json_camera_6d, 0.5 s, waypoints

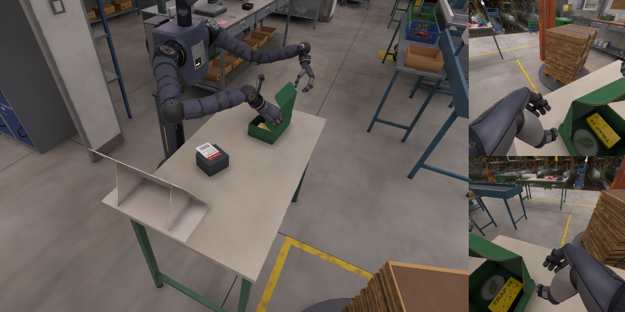R 179 -188 1259, 12 22 97, 91 38 -19, 36, tips 15 21 125, 21 72 125, 4 72 125, -12 73 121, -27 75 109. L 370 -386 1487, -48 84 25, -75 -54 38, 36, tips 15 -21 125, 21 -73 126, 4 -72 126, -12 -73 121, -27 -74 109. Base. Camera 1721, 4 -74 -68
{"right": {"position": [0.179, -0.188, 1.259], "rotation": [0.409, -0.899, 0.156, 0.905, 0.378, -0.194], "gripper": 0.036, "thumb": [0.015, 0.021, 0.125], "index": [0.021, 0.072, 0.125], "middle": [0.004, 0.072, 0.125], "ring": [-0.012, 0.073, 0.121], "little": [-0.027, 0.075, 0.109]}, "left": {"position": [0.370, -0.386, 1.487], "rotation": [-0.456, 0.003, -0.890, -0.748, -0.543, 0.381], "gripper": 0.036, "thumb": [0.015, -0.021, 0.125], "index": [0.021, -0.073, 0.126], "middle": [0.004, -0.072, 0.126], "ring": [-0.012, -0.073, 0.121], "little": [-0.027, -0.074, 0.109]}, "base": [0.000, 0.000, 0.000]}

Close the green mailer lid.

{"right": {"position": [0.188, -0.166, 1.274], "rotation": [0.066, -0.988, 0.137, 0.998, 0.066, -0.006], "gripper": 0.036, "thumb": [0.015, 0.021, 0.125], "index": [0.021, 0.073, 0.125], "middle": [0.004, 0.072, 0.125], "ring": [-0.012, 0.073, 0.121], "little": [-0.027, 0.075, 0.109]}, "left": {"position": [0.377, -0.361, 1.499], "rotation": [-0.645, -0.251, -0.722, -0.472, -0.612, 0.635], "gripper": 0.036, "thumb": [0.015, -0.022, 0.125], "index": [0.021, -0.073, 0.126], "middle": [0.004, -0.072, 0.126], "ring": [-0.012, -0.073, 0.121], "little": [-0.027, -0.074, 0.109]}, "base": [0.000, 0.000, 0.000]}
